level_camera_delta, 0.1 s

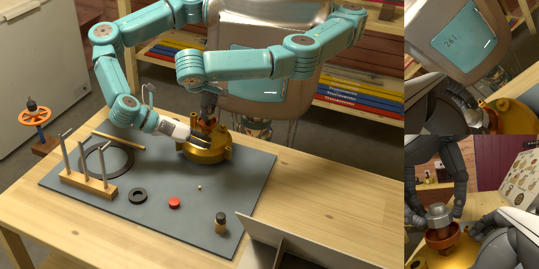R -4 706 851, 56 67 49, 72 -9 -69, 65, tips 18 6 124, 21 86 125, 6 88 124. L 25 640 879, 0 100 0, -31 0 -95, 35, tips 17 -22 125, 22 -72 125, 4 -71 126. Base. Camera 792, 1 64 77, 100 -1 0

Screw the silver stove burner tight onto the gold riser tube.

R501505502500500500499t498502500i500500500m499499500 L500501500500493500503t501502500i500499500m500498500 B500500500
